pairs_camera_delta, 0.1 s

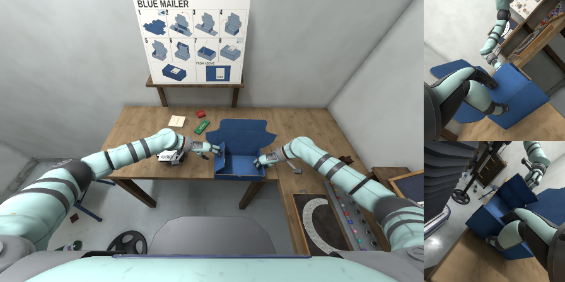R 224 127 698, -7 59 81, -99 -11 -1, 3, tips 12 31 103, 17 46 105, 2 47 104. L 4 68 651, 47 51 72, -88 30 37, 44, tips 13 -11 105, 18 -66 105, 3 -69 105. Base. Head 0 52. Camera 661, 0 -59 -80

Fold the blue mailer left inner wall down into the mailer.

R: position x=+0 y=+3 z=+4 rotation rx=-0.1 ry=-0.1 rz=+0.0 grip=-3 thumb thumb_x=+4 thumb_y=+31 thumb_z=-18 index index_x=-1 index_y=-22 index_z=-12 middle middle_x=+2 middle_y=-11 middle_z=-5 | L: position x=+15 y=+6 z=+9 rotation rx=+0.0 ry=+0.1 rz=+0.2 grip=+1 thumb thumb_x=+0 thumb_y=+0 thumb_z=+0 index index_x=+0 index_y=-2 index_z=+0 middle middle_x=+1 middle_y=+0 middle_z=+0 | base forward=+0 left=+0 turn_left=+0.0
